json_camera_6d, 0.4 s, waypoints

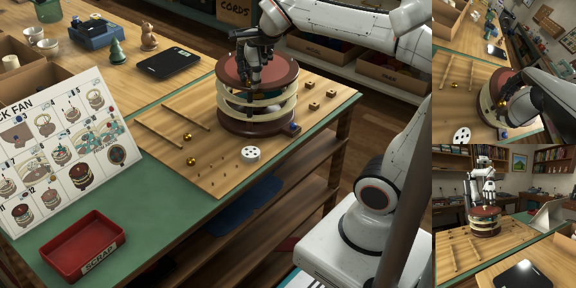R 99 -184 1298, 3 78 62, -28 -59 76, 32, tips 21 40 176, 33 93 178, 9 93 177, -14 57 94, -30 55 84. Base. Camera 883, -3 -78 -62
{"arm": {"position": [0.099, -0.184, 1.298], "rotation": [-0.961, 0.195, -0.199, -0.277, -0.593, 0.756], "gripper": 0.032, "thumb": [0.021, 0.040, 0.176], "index": [0.033, 0.093, 0.178], "middle": [0.009, 0.093, 0.177], "ring": [-0.014, 0.057, 0.094], "little": [-0.030, 0.055, 0.084]}, "base": [0.000, 0.000, 0.000]}

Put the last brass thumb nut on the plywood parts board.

{"arm": {"position": [0.099, -0.184, 1.298], "rotation": [-0.964, 0.193, -0.184, -0.264, -0.595, 0.759], "gripper": 0.025, "thumb": [0.021, 0.046, 0.176], "index": [0.033, 0.087, 0.178], "middle": [0.009, 0.087, 0.177], "ring": [-0.014, 0.057, 0.094], "little": [-0.030, 0.056, 0.084]}, "base": [0.000, 0.000, 0.000]}
